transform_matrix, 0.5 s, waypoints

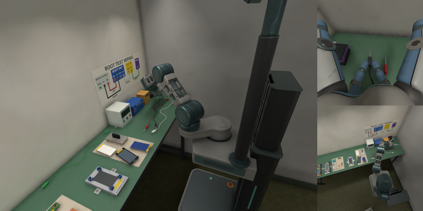R 587 -351 64, 12 -78 -61, -76 33 -56, 125, tips 0 -126 136, 126 0 136, 0 18 161, -19 0 161. Base. Camera 6 752 635, 42 -76 -49, -89 -44 -9
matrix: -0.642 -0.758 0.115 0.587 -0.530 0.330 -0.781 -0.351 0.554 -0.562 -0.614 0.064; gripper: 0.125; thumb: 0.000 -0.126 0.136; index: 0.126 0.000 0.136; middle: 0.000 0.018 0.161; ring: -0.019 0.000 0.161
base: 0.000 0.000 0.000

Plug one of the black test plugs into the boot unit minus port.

matrix: -0.290 -0.806 0.517 0.581 -0.794 -0.099 -0.600 -0.252 0.535 -0.584 -0.611 0.076; gripper: 0.111; middle: 0.000 0.004 0.154; ring: -0.005 0.000 0.155
